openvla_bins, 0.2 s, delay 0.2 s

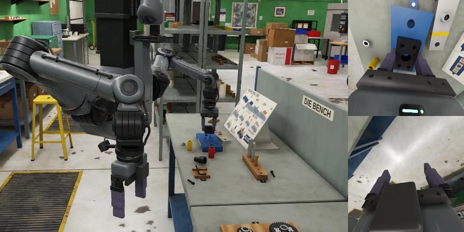R -111 219 874, -3 96 29, -42 26 -87, 94. L 196 70 1956, -2 95 30, 100 0 7, 52. Base. Camera 730, 3 -96 -29

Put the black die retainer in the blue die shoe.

128 128 128 128 128 128 255 128 129 128 128 128 128 113 128 128 128
